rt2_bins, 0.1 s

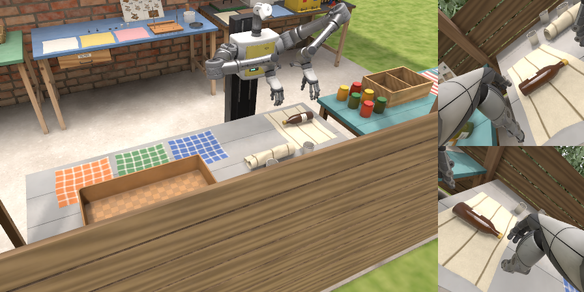R 512 -105 137, 0 0 -100, 100 0 0, 49, tips 13 18 134, 25 84 135, 6 84 135, -11 84 131. L 515 119 137, 0 0 -100, -100 -1 0, 104, tips 9 10 133, 25 -111 135, 6 -113 135, -12 -114 132. Base. Camera 1966 -1145 1188, -71 33 -62, 42 91 0

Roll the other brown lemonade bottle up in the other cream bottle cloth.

0 126 128 126 128 128 128 133 128 128 128 128 128 128 128 128 128 128 128 128 127 128 125 128 128 128 19 129 125 128 127 130 128 128 131 128 128 131 128 128 128 128
